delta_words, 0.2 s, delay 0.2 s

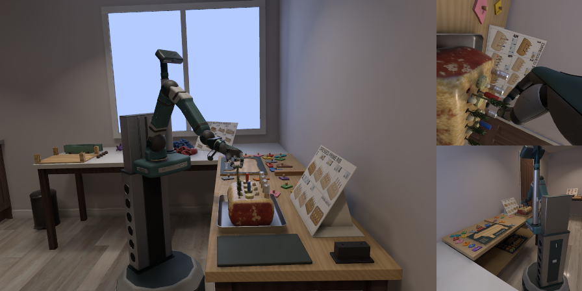R 77 360 1379, 14 47 -87, 99 0 15, 3, tips 16 34 124, 16 59 126, 6 45 65. Base. Camera 559, -1 19 98, 100 3 0

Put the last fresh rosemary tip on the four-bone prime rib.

R left 1 down 8 away 3 close 3t500506498i501494498m500500500 B500500500
